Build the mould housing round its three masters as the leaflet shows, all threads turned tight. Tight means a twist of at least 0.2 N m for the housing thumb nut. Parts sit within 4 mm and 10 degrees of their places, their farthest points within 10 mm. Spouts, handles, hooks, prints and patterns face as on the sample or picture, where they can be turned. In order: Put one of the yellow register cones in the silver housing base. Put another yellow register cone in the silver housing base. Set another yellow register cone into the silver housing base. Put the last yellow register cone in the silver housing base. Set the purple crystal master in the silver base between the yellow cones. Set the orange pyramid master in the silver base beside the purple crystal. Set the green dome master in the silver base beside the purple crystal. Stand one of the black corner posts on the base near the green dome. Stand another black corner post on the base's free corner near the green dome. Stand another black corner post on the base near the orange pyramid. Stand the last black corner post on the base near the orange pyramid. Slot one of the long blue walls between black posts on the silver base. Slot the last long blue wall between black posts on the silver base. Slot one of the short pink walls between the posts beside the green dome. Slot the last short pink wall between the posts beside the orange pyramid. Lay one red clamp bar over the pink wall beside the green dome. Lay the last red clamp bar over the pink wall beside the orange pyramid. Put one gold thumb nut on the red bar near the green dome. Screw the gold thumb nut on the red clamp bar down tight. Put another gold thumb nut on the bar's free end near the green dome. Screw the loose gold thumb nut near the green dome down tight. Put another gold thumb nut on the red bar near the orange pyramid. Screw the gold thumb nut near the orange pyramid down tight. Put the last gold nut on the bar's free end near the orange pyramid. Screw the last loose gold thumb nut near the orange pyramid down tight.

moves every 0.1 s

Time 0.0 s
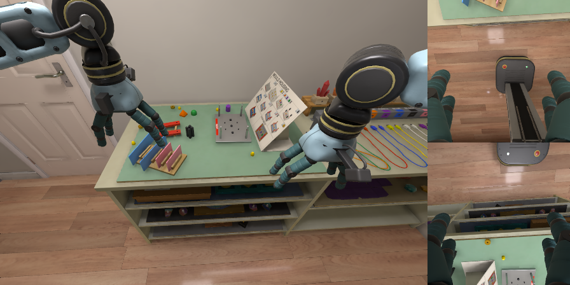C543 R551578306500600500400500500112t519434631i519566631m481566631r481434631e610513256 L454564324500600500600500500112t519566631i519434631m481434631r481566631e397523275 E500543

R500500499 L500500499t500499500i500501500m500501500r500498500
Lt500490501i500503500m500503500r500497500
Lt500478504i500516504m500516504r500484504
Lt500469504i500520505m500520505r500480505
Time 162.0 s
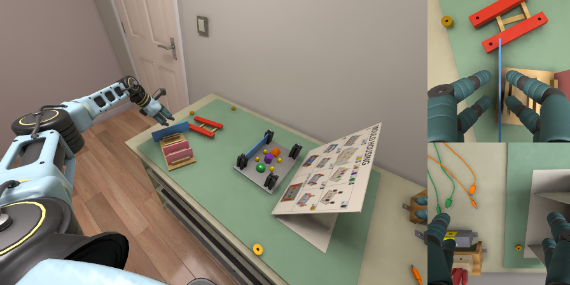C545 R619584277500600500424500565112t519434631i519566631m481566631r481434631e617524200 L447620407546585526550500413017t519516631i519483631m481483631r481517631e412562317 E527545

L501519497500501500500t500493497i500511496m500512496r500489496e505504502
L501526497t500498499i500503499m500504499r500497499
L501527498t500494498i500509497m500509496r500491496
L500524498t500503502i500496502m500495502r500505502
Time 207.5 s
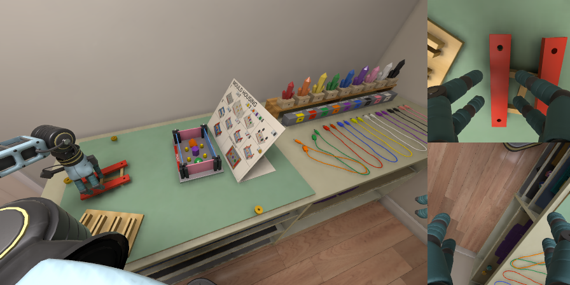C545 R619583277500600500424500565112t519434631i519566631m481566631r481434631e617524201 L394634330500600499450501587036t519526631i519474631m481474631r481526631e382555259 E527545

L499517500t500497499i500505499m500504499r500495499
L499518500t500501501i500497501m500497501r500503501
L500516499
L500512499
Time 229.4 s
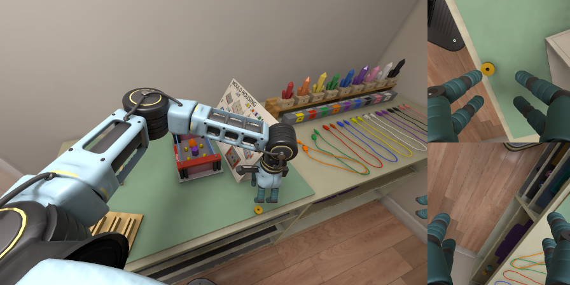C545 R619583277500600500424500565112t519434631i519566631m481566631r481434631e617524200 L538623318499600500500500600038t518527631i519473631m481473631r481527631e463556327 E527545

L519537475500504499500
L510532486500503499500
L503520494
hold
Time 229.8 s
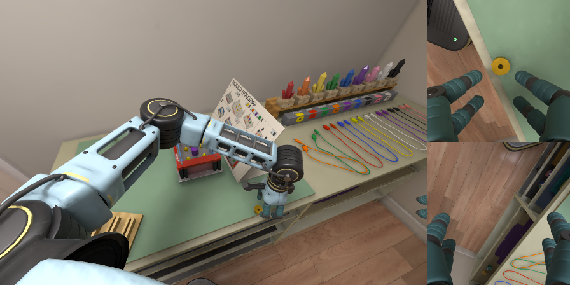C545 R619583277500600500424500565112t519434631i519566631m481566631r481434631e616524200 L543635311500600500504500600038t518527631i519473631m481473631r481527631e470561325 E527545

hold
hold
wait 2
L499500500
L498500501
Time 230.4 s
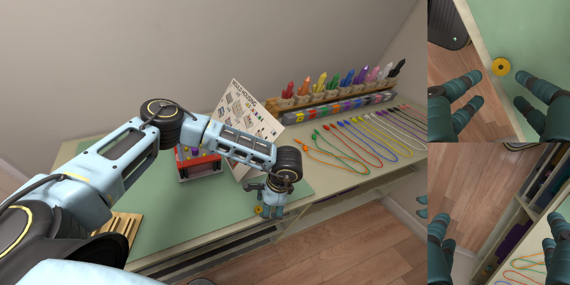C545 R619583277500600500424500565112t519434631i519566631m481566631r481434631e617524200 L543635311500600500504500600038t518527631i519473631m481473631r481527631e470562325 E527545

hold
hold
L499500500
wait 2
L499505500t500498500i500504499m500504499r500497500
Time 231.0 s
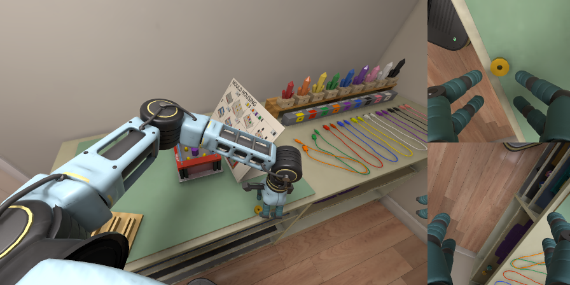C545 R619583277500600500424500565112t519434631i519566631m481566631r481434631e617524200 L543635312500600500504500600038t518527631i519473631m481473631r481527631e470562325 E527545

L500511501t500495499i500509498m500510498r500491499
L500516501t500498500i500504500m500504499r500497500
L499517501t500500501i500499501m500498501r500501501
L499515500500500500500m500496501r500503501
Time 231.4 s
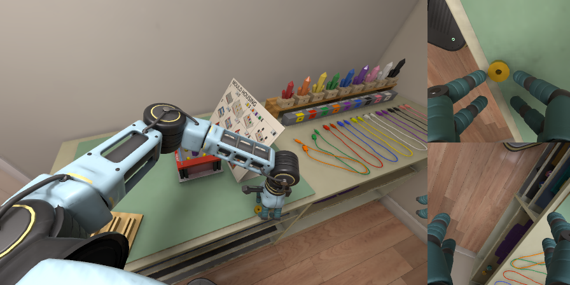C545 R619583277500600500424500565112t519434631i519566631m481566631r481434631e617524200 L544640312500600500504500600031t518525631i519477631m481478630r481523631e471564325 E527545

L499512500
L499507500
L498504500
L498502499
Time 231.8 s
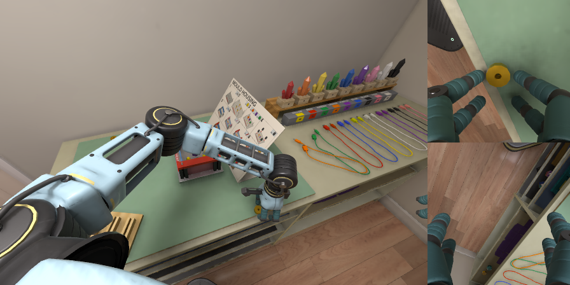C545 R619583277500600500424500565112t519434631i519566631m481566631r481434631e617524200 L544644312500600500504500600034t518525631i519475631m481475631r481525631e471566324 E527545

hold
L499500499
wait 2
Lt500494500i500505500m500505500r500494500
hold
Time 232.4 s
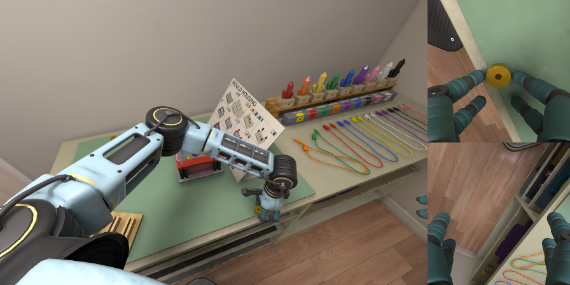C545 R619583277500600500424500565112t519434631i519566631m481566631r481434631e617524200 L544644312500600500504500600029t518522632i519477631m481477631r481522631e471566324 E527545

Lt500494500i500505500m500505500r500494500
Lt500494500i500505500m500505500r500494500
Lt500499500i500501500m500505500
Lt500496498i500505498m500503499r500496498
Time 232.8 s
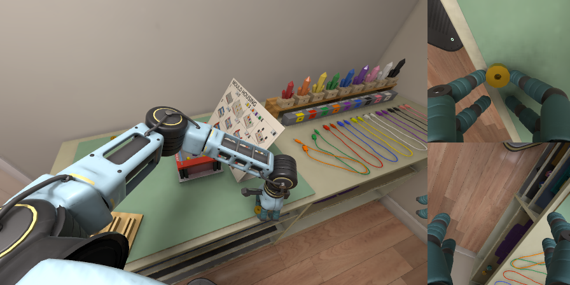C545 R619583277500600500424500565112t519434631i519566631m481566631r481434631e617524200 L544644312500600500504500600025t518519632i519478632m481482631r481516631e471566324 E527545

Lt500493497i500512496m500508497r500492497
Lt500488495i500518493m500513494r500487494
Li500519493m500512495r500488495
Lt500488496i500519493r500491496
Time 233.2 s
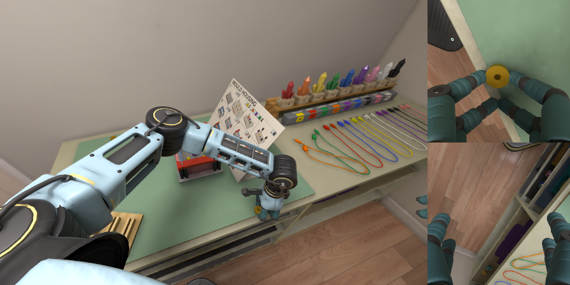C545 R619583277500600500424500565112t519434631i519566631m481566631r481434631e617524200 L544644312500600500504500600022t518518631i519479631m481493627r481505627e471566324 E527545

Lr500495498
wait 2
L498488501500495500500
L495477504500489500500
L488465513500479500500
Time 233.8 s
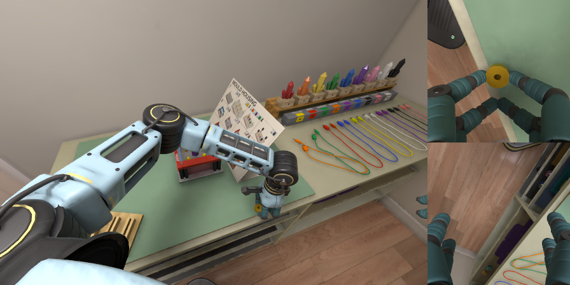C545 R619583277500600500424500565112t519434631i519566631m481566631r481434631e616524200 L543639313500600500496500600022t518518631i519479631m481493627r481505627e470565325 E527545

L480461523500471500500
L472462532500465500500
L467467537500463500500
L464473540500463501500
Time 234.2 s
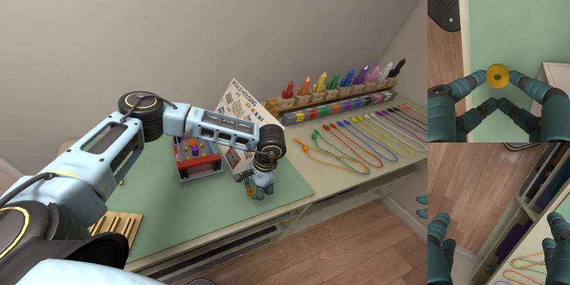C545 R619583277500600500424500565112t519434631i519566631m481566631r481434631e617524200 L533626324501600500456500590022t518518631i519479631m481493627r481505627e459558328 E527545

L463477542500463501500
L462481543500463501500
L462483544500463500500
L461486544500463500500
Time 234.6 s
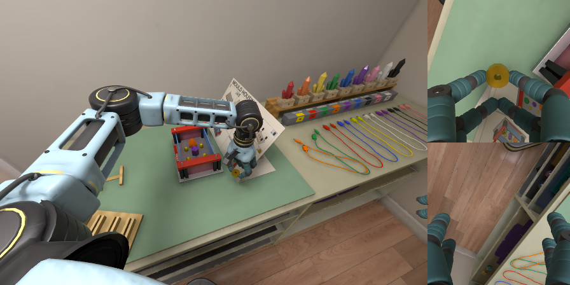C545 R619583277500600500424500565112t519434631i519566631m481566631r481434631e617524200 L520620340500600500420500561022t518518631i519479631m481493627r481505627e446555329 E527545

L461488544500463500500e473494498
L460491545500463501500e476494496
L462494544501464501500e481496497
L468499536501469501500e486499497
